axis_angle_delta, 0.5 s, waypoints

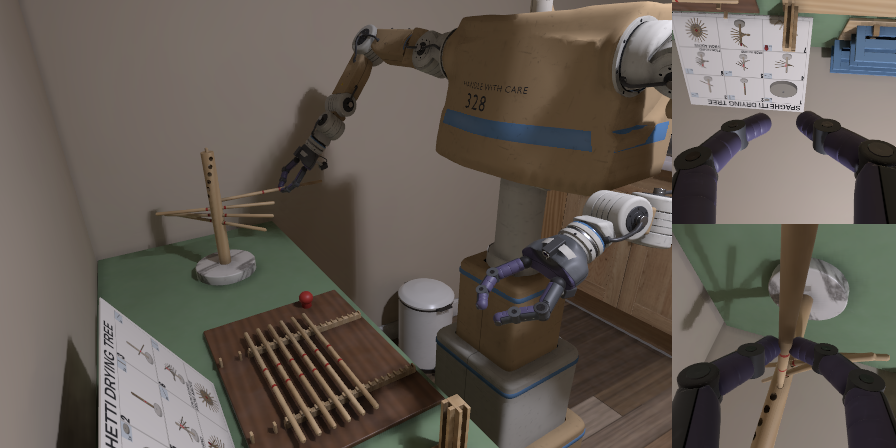R 338 -600 234, 64 -22 -74, 4 97 -26, 4, tips 0 -10 145, 0 11 146. L 359 255 284, 89 -11 -44, 7 99 -11, 18, tips 0 17 146, 0 -17 146. Base. Camera 792 621 654, -42 -82 -39, -88 48 -5

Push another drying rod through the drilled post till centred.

right position: 10.9 -0.6 0.1; rotation: -0.32 0.95 0.00 0.8; gripper: 0.0; thumb: 0.0 1.0 -0.5; index: 0.0 -1.6 -0.7
left position: 0.0 0.0 0.0; rotation: -0.93 -0.36 0.00 0.1; gripper: 1.9; thumb: 0.0 0.0 0.0; index: 0.0 0.0 0.0
base: 0.0 0.0 0.0
